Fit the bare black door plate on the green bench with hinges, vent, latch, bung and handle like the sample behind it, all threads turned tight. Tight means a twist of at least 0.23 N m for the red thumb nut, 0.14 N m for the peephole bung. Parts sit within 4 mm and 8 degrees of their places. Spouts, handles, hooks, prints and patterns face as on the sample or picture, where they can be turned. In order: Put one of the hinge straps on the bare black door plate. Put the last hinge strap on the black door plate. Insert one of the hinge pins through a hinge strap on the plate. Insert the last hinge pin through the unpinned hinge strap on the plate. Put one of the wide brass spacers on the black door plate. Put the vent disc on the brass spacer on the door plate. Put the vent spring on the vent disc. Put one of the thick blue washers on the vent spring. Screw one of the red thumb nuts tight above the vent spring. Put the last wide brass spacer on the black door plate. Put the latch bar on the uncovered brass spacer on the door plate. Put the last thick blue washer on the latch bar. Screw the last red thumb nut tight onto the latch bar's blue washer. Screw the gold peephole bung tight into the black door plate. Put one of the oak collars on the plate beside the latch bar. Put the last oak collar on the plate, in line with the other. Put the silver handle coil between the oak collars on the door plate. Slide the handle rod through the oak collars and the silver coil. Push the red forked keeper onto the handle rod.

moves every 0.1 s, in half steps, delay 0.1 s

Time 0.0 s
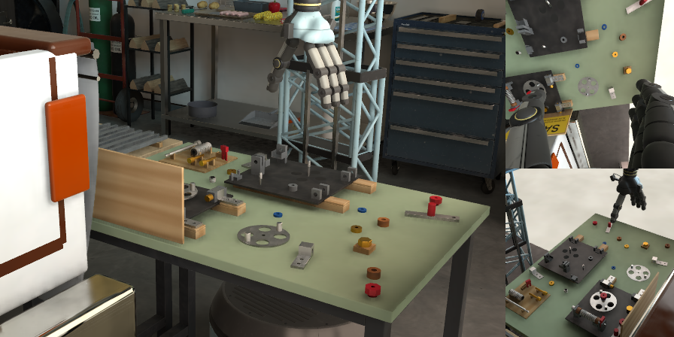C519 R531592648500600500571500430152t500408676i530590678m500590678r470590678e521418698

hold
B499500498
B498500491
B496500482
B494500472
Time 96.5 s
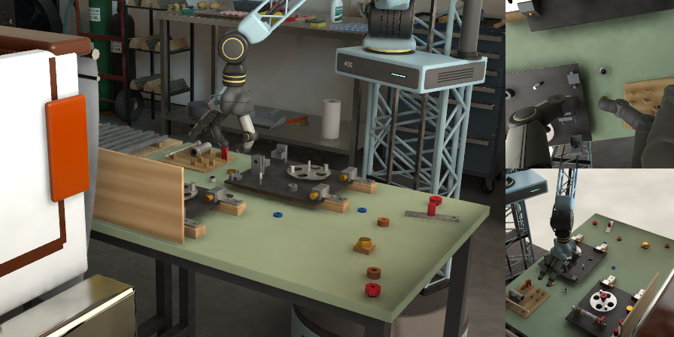C519 R488649719498600501432497574028t500473658i530624657m500524660r470625657e577504716

R486510500500538500500
R486510500500538500500e498530484
R486510500498536500500e496530484
R486510500498536500500
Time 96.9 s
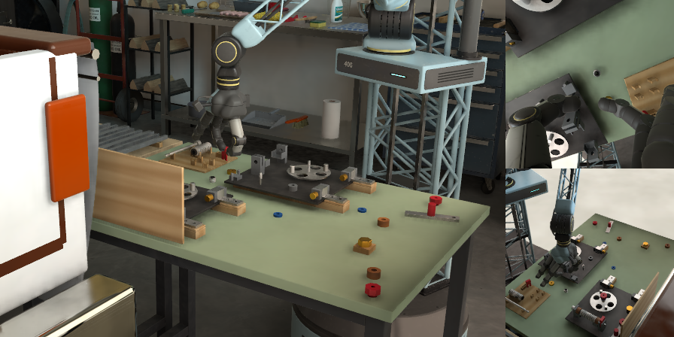C519 R485652719499600502456498590028t500473658i530624657m500524660r470625657e577510713

R486510502500536500500
R486512502500536500500
R490510500500528500500
R496506500500514500500
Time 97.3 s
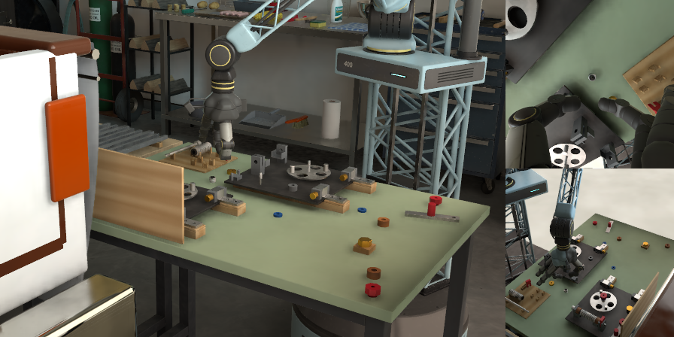C519 R482654719499600502481498598028t500473658i530624657m500524660r470625657e575514711

hold
hold
R496504500498514500500
R490510500498530500500
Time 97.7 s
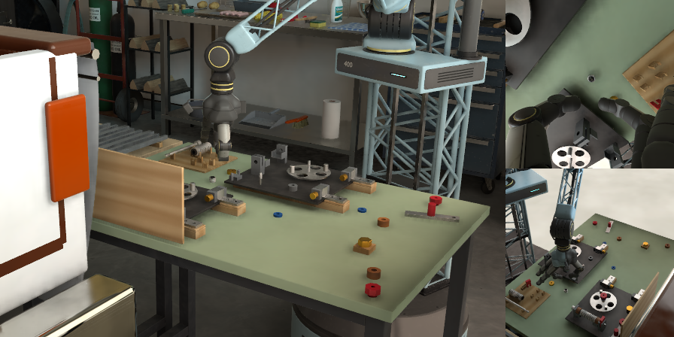C519 R481655719499600501490499599028t500473658i530624657m500524660r470625657e575515710

R488514502500538500500e494530488
R488514502500538500500e496530488
R490514500498536500500e494526490
R490516500498536500500
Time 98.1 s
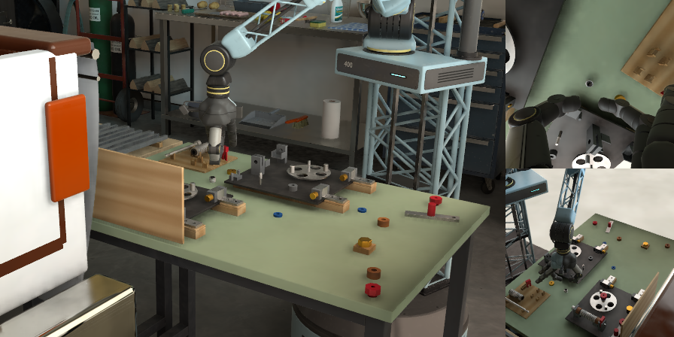C519 R479658719500600501519499598028t500473658i530624657m500524660r470625657e574521708

R492518500500538500500
R492516500500538500500
R494514502498536500500
R494514502498534500500
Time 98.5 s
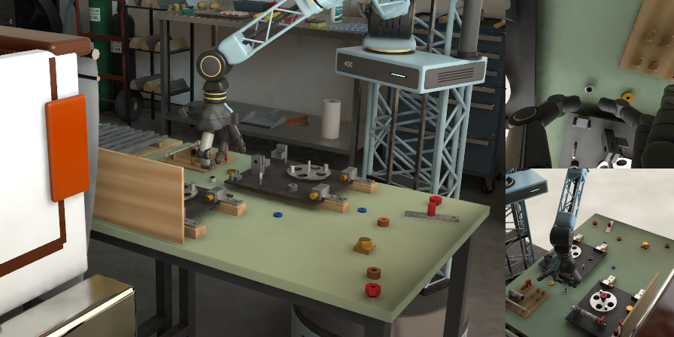C519 R478661719500600500543500590028t500473658i530624657m500524660r470625657e572526707

R496512500500528500500
R496510500500520500500e504518492
R498506500500510500500e504512494
hold
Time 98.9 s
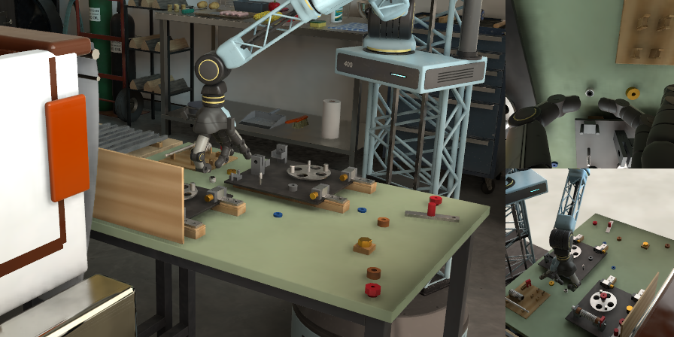C519 R477664719500600500556500583028t500473658i530624657m500524660r470625657e572529705

hold
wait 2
R500506502
R500514502
R500524500
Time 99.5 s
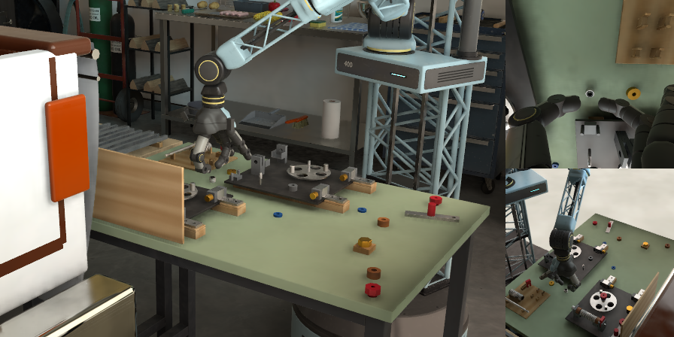C519 R477665719500600500556500583028t500473658i530624657m500524660r470625657e571530705

R500528500
R500528500
R500522500
R500516500
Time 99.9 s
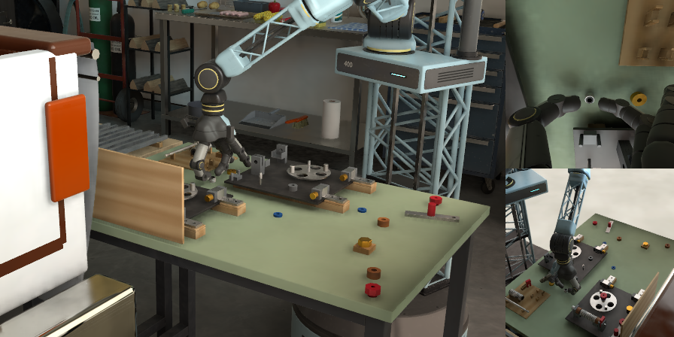C519 R477670719501600500556499583028t500473658i530624657m500524660r470625657e569533705

R500508500
R500504500
hold
Rt500503500m500496500
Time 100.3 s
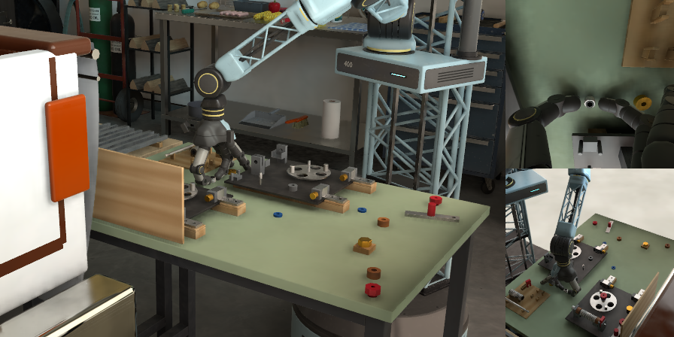C519 R477672719500600500556500583028t500473658i530624657m500524660r470625657e569534705

Rt500504500m500495500
Rt500504500m500495500
Rt500504500m500495500
Rt500504500m500495500
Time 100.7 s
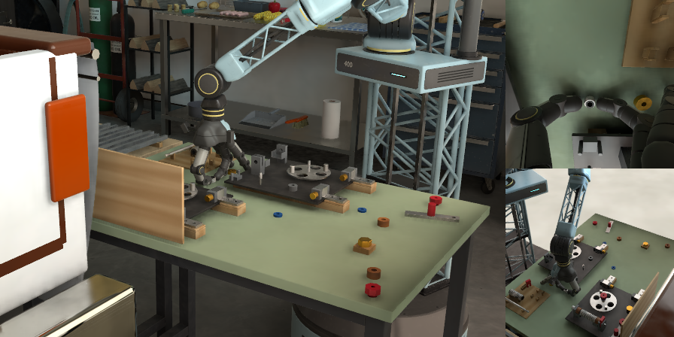C519 R477672719500600500556500583020t500477658i530624657m500519660r470625657e569534705

Rm500495500
Rt500499499m500499499
Rt500501498i500498502m500496497r500498502
Rt500502497i500493506m500495496r500493506
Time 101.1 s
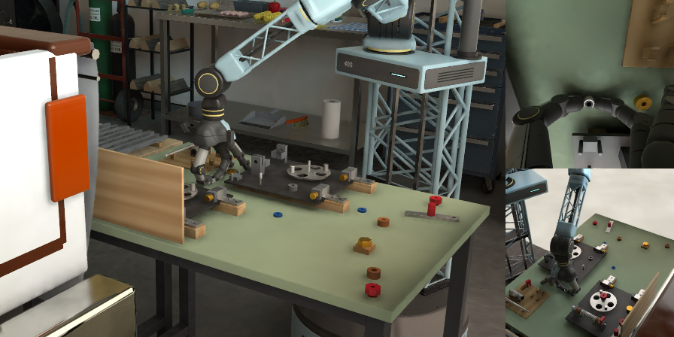C519 R477672719500600500556500583016t500478658i530624657m500517661r470625657e569534705

Rt500503498m500495497
Rt500504499i500492506m500495498r500492507
Rt500503499i500492506r500492506
Ri500492506r500492506
